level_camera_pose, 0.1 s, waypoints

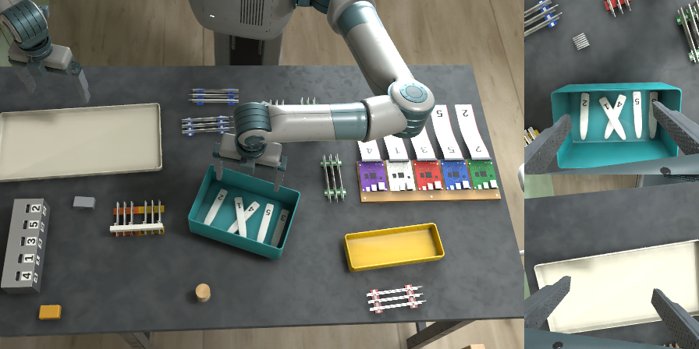R -441 1187 790, 0 100 0, 98 0 -19, 128. L 34 1210 571, 0 100 0, 98 0 -19, 128. Base. Camera 1349, 5 90 44, 100 -6 0
R390797448500600500598500481128 L508802393500600500598500481128 B500500500

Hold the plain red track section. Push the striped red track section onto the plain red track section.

B511515494
